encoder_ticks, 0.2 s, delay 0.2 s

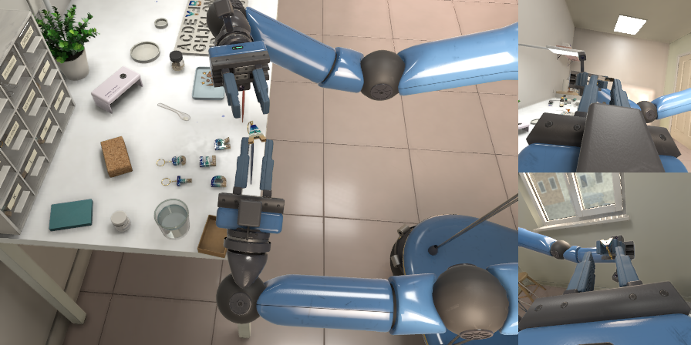R joints 15 61 54 99 -107 116, 679 -157 287, -8 100 1, 100 8 1, 35. L joints -10 61 29 124 -93 -91, 678 -82 275, -20 -81 55, -98 21 -4, 24. Torso joints 336. Camera 730 325 798, -8 -57 -82, -99 13 1
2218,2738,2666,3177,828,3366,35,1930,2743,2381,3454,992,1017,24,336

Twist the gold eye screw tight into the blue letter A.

2267,2726,2690,3205,785,3387,35,1958,2711,2494,3332,1019,935,0,336
